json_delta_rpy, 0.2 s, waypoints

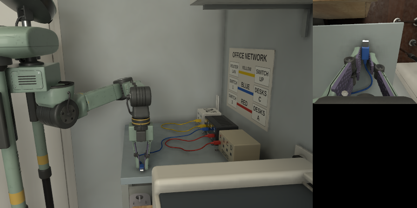R 522 -95 20, 0 0 -100, -100 8 0, 17. Base. Camera 471 -937 441, 12 96 -23, 99 -13 -2

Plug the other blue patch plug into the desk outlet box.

{"arm": {"position": {"x": 0.0, "y": 0.0, "z": -0.2}, "rotation": {"roll": 0.0, "pitch": -0.1, "yaw": 0.0}, "grip": 0.00}}
